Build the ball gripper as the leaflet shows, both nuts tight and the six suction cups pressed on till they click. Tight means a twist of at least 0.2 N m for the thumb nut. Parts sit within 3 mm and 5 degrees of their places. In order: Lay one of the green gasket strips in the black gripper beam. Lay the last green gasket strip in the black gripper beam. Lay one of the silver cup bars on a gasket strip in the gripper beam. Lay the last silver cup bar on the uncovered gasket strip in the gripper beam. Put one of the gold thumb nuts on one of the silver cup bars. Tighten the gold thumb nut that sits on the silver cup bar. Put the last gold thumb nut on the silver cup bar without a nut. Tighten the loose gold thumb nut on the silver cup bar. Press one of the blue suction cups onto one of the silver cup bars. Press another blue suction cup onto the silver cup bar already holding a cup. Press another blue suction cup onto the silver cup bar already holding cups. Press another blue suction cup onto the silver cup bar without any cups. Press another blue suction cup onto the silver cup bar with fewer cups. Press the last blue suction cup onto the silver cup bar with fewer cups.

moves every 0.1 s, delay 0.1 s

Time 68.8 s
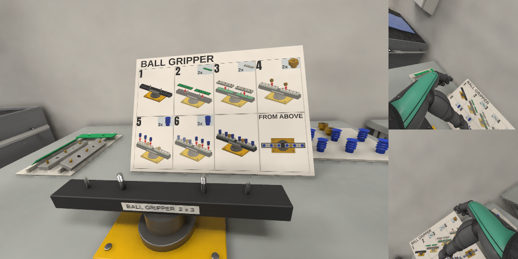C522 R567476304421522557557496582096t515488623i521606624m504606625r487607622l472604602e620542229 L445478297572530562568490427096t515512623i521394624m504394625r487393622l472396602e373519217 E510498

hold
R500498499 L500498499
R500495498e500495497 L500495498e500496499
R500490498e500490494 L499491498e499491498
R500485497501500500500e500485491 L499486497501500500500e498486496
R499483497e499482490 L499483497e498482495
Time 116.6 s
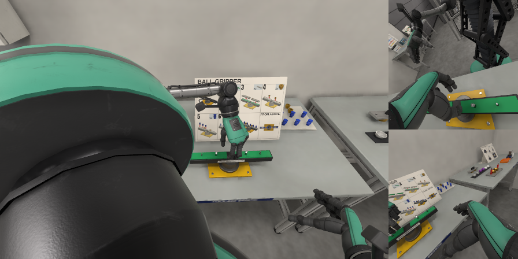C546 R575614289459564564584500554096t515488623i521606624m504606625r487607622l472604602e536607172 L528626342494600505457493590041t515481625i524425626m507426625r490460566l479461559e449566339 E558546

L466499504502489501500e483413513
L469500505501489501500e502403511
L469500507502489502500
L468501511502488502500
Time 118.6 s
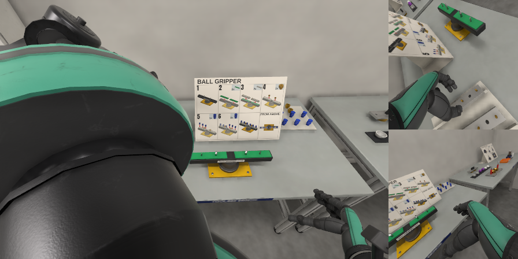C546 R575614289459564564584500554096t515488623i521606624m504606625r487607622l472604602e536607172 L461641395467594499406467502041t515481625i524425626m507426625r490460566l479461559e435530340 E558546

L499514504501495501500
L500506501
hold
hold
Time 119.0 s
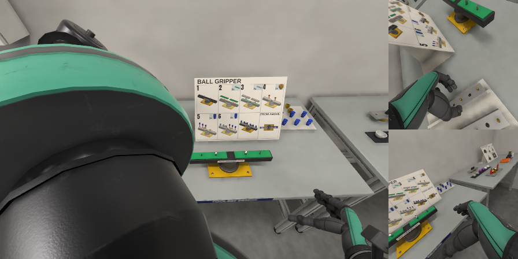C546 R575614289459564564584500554096t515488623i521606624m504606625r487607622l472604602e536607172 L461646396466594498406466496041t515481625i524425626m507426625r490460566l479461559e437536341 E558546

hold
L496507499501500501500
L492513498
L491516498501500501500
L493513499
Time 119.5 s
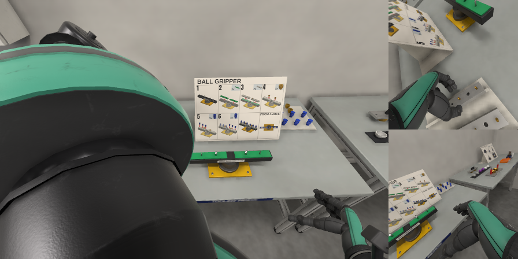C546 R575614289459564564584500554096t515488623i521606624m504606625r487607622l472604602e536607172 L459648396465594498406465496041t515481625i524425626m507426625r490460566l479461559e437538341 E558546

L497509499
hold
hold
hold
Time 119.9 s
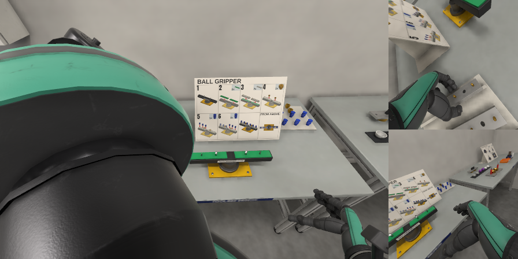C546 R575614289459564564584500554096t515488623i521606624m504606625r487607622l472604602e536607172 L457652396465593499407465495041t515481625i524425626m507426625r490460566l479461559e437540341 E558546

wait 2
L500501500
L499502500
L499502500
L499502500
L499503500499499500500
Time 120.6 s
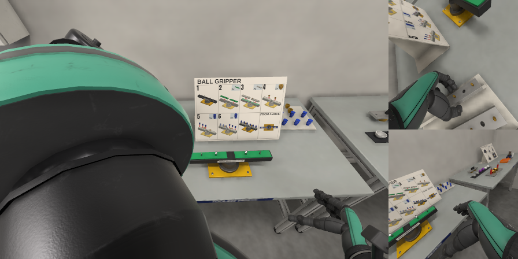C546 R575614289459564564584500554096t515488623i521606624m504606625r487607622l472604602e536607172 L457653396465593499407465495041t515481625i524425626m507426625r490460566l479461559e437540341 E558546

L499503500
L499502500
L500499500
hold
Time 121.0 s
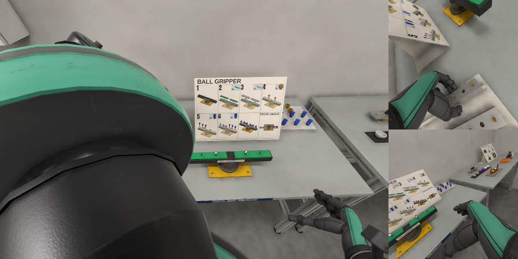C546 R575614289459564564584500554096t515488623i521606624m504606625r487607622l472604602e536607172 L457653396465594498407465495040t515481625i524426626m507426625r490460566l479461559e438542341 E558546

hold
L500500500
hold
Li500500499
Lt500495500i500506500m500505501
Lm500505500
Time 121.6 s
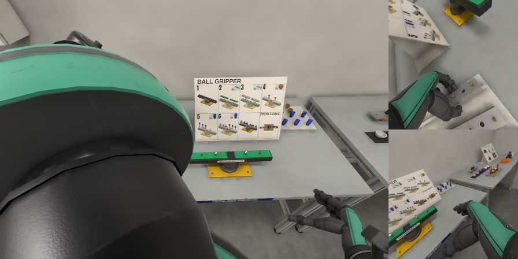C546 R575614289459564564584500554096t515488623i521606624m504606625r487607622l472604602e536607172 L457653396465593498407464495040t515481625i524426625m507426625r490460566l479461559e438541341 E558546

Lt500495500i499500500m500505500
Lt500495500i500499500m500506500
Lt500495500m500502500
Lt500497499i500504499m500502499
